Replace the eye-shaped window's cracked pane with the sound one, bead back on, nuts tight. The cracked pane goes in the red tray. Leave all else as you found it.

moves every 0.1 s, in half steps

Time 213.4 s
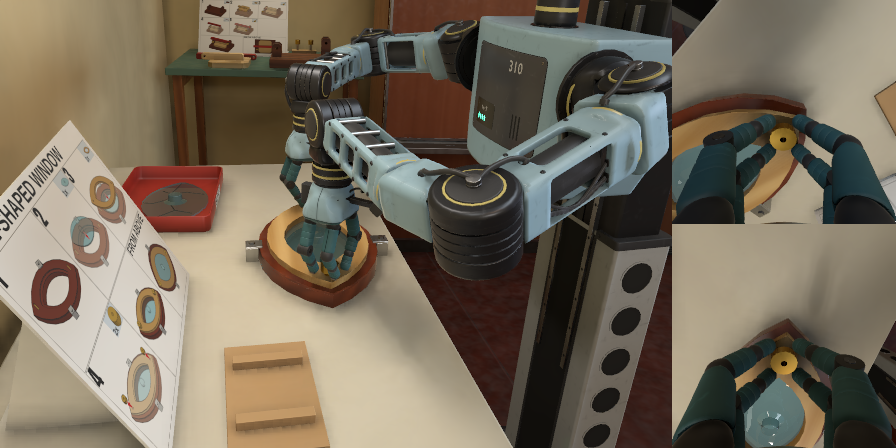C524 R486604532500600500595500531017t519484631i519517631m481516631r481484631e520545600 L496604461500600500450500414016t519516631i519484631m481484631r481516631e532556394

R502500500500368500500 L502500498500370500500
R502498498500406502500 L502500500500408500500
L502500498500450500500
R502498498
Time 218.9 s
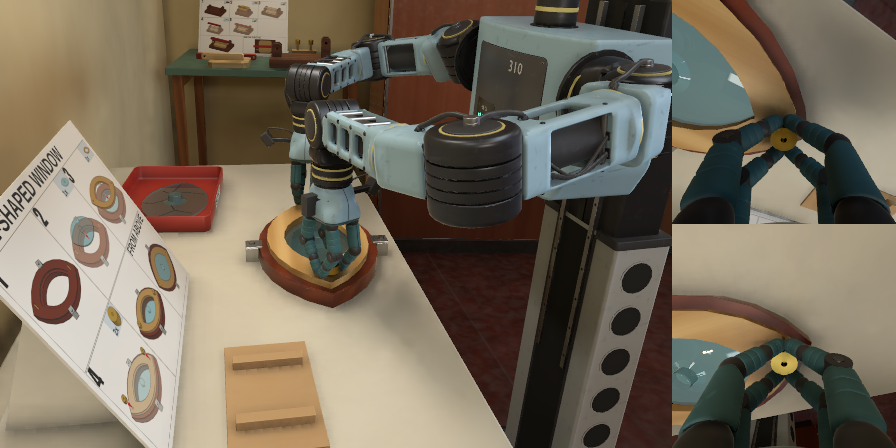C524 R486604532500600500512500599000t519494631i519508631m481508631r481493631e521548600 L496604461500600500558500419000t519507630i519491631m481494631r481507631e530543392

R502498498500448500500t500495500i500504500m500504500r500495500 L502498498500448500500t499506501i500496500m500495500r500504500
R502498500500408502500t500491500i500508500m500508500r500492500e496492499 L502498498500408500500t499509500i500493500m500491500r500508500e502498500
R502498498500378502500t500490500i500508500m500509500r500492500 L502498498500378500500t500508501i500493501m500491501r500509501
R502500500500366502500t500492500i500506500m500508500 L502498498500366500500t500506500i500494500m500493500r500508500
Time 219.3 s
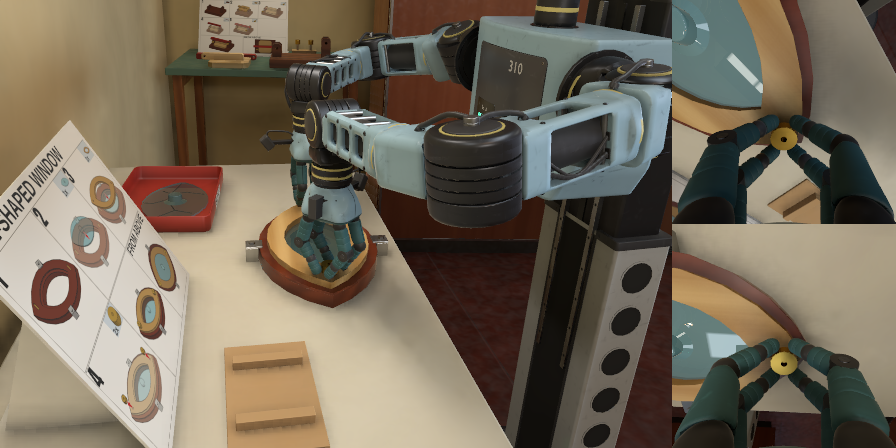C524 R486604532500600500469500595011t519486631i519514631m481513631r481486631e521547600 L496604461500600500587500451012t518514631i519486631m481487631r481513631e530543392

R502500498500362500500t500497500i500503500m500503500 L502500498500362502500t500502500i500498500m500497500r500504500
R502500500500362500500i500501500r500499500 L502500498500362502500i500499500r500501500
R502498498500362500500t500501500 L502500498502362502500
R502498499500362500500 L502498499502362500500
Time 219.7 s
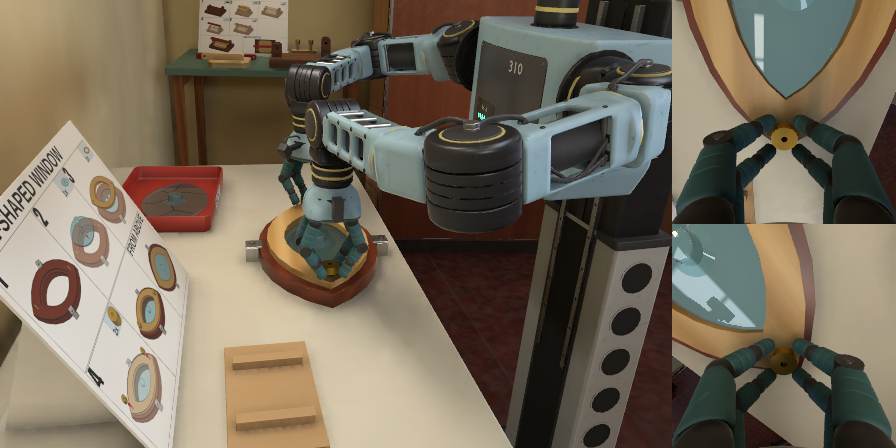C524 R486604532500600500410500543017t519483631i519516631m481517631r481484631e521547600 L496604461500600500595500530016t518517631i519484631m481484631r481517631e530544392

R502498498500360500500 L502498498502362500500
R502498499500360500500e496492499 L502500500500362500500
R502498500500362500500 L502500500500362500500
R502498500500362502500 L502500500500362500500
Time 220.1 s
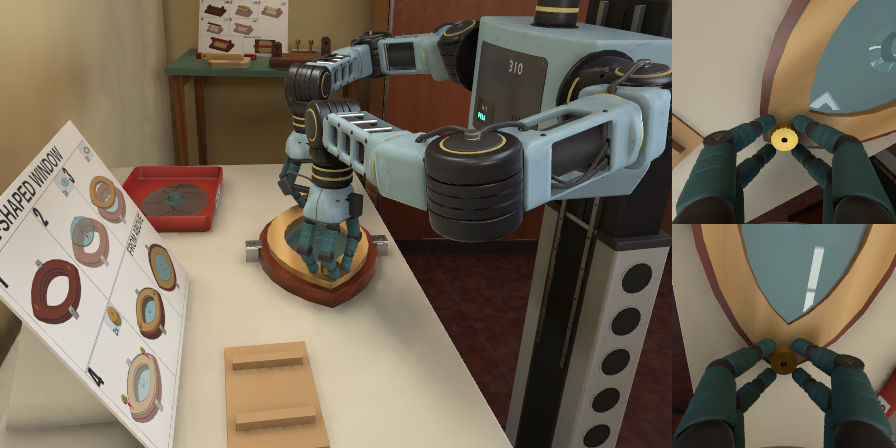C524 R486604532500600500404500472016t519484631i519516631m481517631r481484631e520546600 L496604461500600500552500585017t518517631i519484631m481484631r481516631e530546392

R502500498500362500500 L502498498500362500500
R502500498500362500500 L502498498500362500500
R502500498500362500500 L502500498500362500500
R502498498500362500500 L502500498500362500500
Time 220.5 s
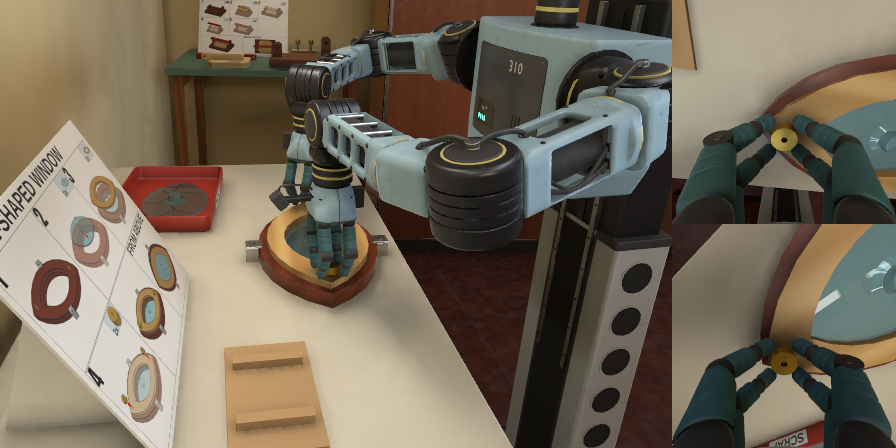C524 R486604532500600500464500407016t519484631i519516631m481517631r481484631e520546600 L496604461500600500463500593017t518517631i519484631m481484631r481516631e531548392

R502498498500362500500 L502500498500362500500
R502498498500362500500 L502500498500362500500
R502498498500362502500e497494497 L502500498500362500500
R502498498500362502500 L502498500500362500500
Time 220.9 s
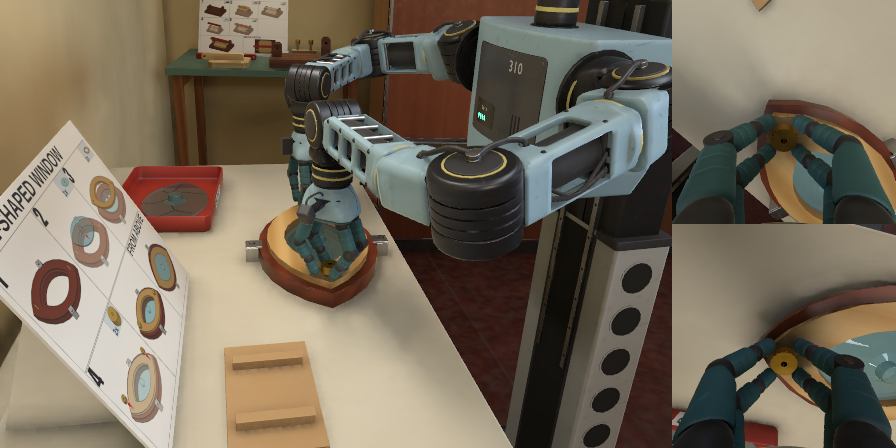C524 R486604532501600500534500406016t519484631i519516631m481517631r481484631e520546600 L496604461500600500411500546017t518517631i519484631m481484631r481516631e531551393

R502498498500362502500 L502498500500364500500
R502498500500362500500 L502498500500364500500
R502500500502360500500 L502500498500362500500
R502500498502360500500 L502500498500362500500
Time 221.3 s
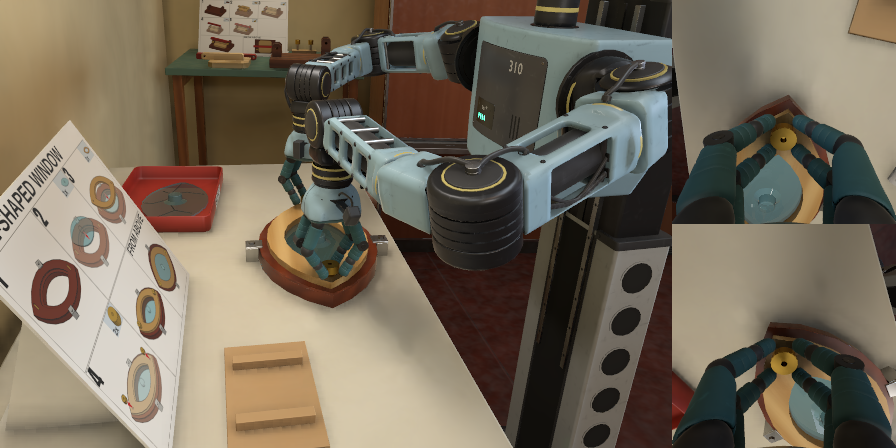C524 R486604532500600500596500471016t519484631i519516631m481517631r481484631e520545600 L496604461500600500409500458017t518517631i519484631m481484631r481516631e532554393

R502498498500362500500 L502500498500362500500
R502498498500362500500e496490499 L502500498500362500500
R502498498500362502500 L502500500500362500500
R502498498500370502500 L502500498500370500500
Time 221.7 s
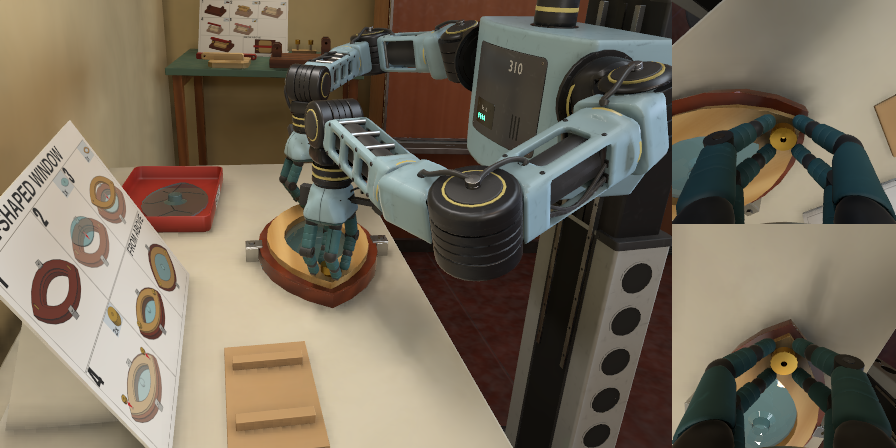C524 R486604532501600500591500541016t519484631i519516631m481517631r481484631e520544600 L496604461500600500460500408017t518517631i519484631m481484631r481516631e532557394

R502498498500408500500 L502498498502408500500
R502498500500450500500 L502498498502450500500
hold
hold
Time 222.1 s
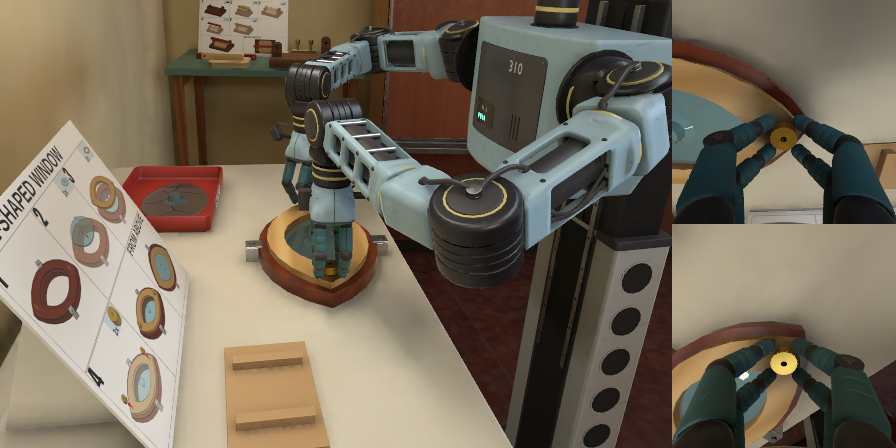C524 R486604532500600500559500581016t519484631i519516631m481517631r481484631e520544600 L496604461500600500510500401017t518517631i519484631m481484631r481516631e533559394

R502500498
hold
L502500498
Rt500505500i500495500m500496500r500504500 Lt500496500i500504500m500505500r500495500
hold
Ri500495500m500496500r500504500 Lt500496500i500504500r500495500
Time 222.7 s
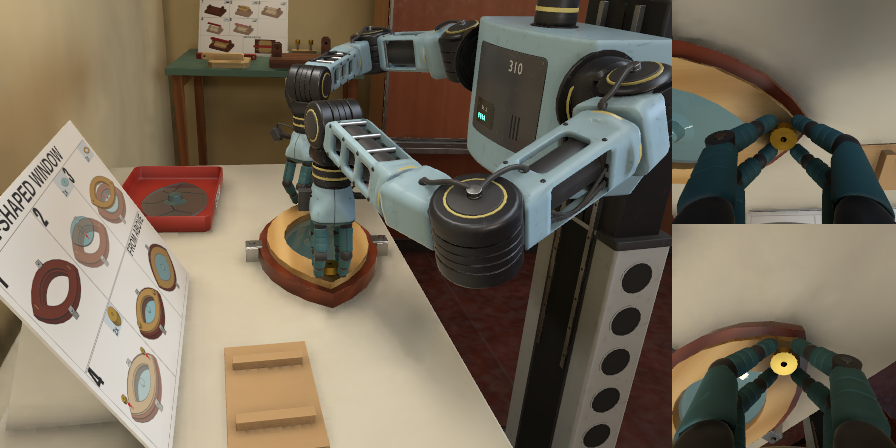C524 R486604532500600500559500581010t519487631i519514631m481514631r481486631e520544600 L496604461500600500510500401012t518514631i519486631m481486631r481513631e533559394

Rt500505500i500495500m500495500r500504500 Lt500496500i500504500m500505500r500495500
Rt500505500i500495500r500504500 Lt500496500i500504500m500505500r500495500
Ri500495500m500496500r500504500 Lt500496500i500504500r500495500
Rt500499500i500495500m500495500r500504500 Lt500501500i500505500m500505500r500495500
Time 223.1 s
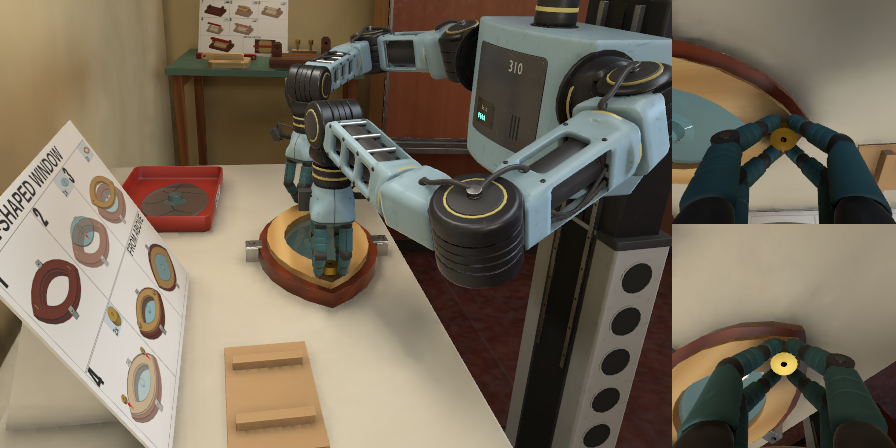C524 R486604532500600500559500581001t519492631i519509631m481510631r481490631e520544600 L496604461500600500510500401005t518510631i519489631m481491631r481509631e533559394

Rt500501499i500498499m500498499r500501499 Lt500501500i500505500m500505500
Rt500504498i500495497m500495498r500504498 Li500506500
Lt500498499i500503498m500503498r500496498
R502498498500508500500m500496498 L502500498500508500500t500496499i500505497m500505497r500493497
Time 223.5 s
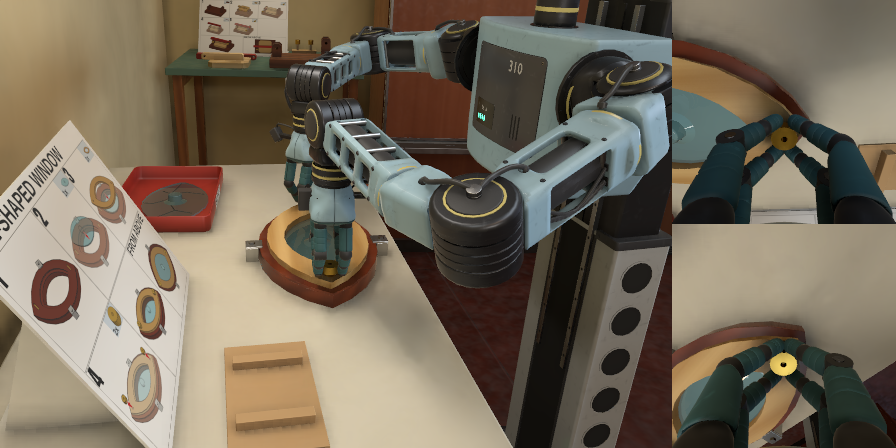C524 R486604532500600500559500581000t519493630i519507631m481509631r481490631e520544600 L496604461500600500510500401003t518511631i519491632m481493632r481508632e533559394

R502498498500546500500 L502500498500546500500
R502498498500590500500 L502500498500590500500t500496499i500506498m500506498
R502498498500622500500 L502500498500622500500i500506498m500505498
R502498498500636500500 L502500498500634500500
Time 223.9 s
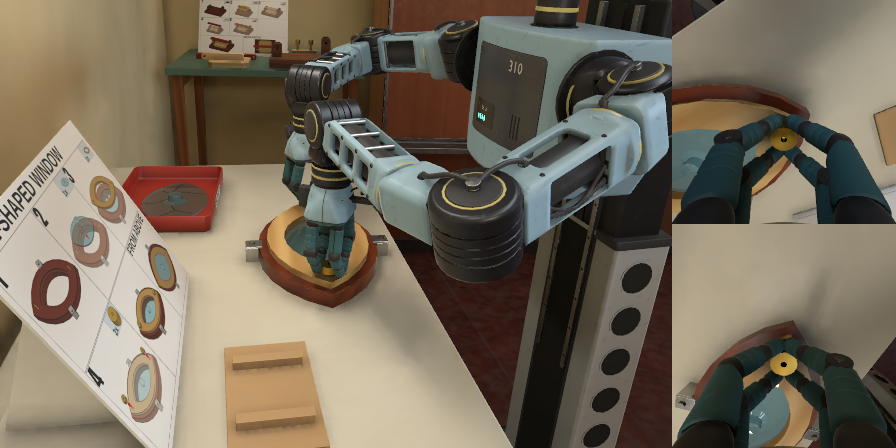C524 R486605532500600499591500541000t519493630i519507630m481508630r481491630e520544600 L496604461500600500460500408002t519509631i519491631m481493631r481507632e533557394

R502498498500638500500 L502500498500638500500
R502498499502640500500 L503500497500640502500
R502498499502640500500 L502500499500640502500
R502498499500640500500 L503500497500640502500
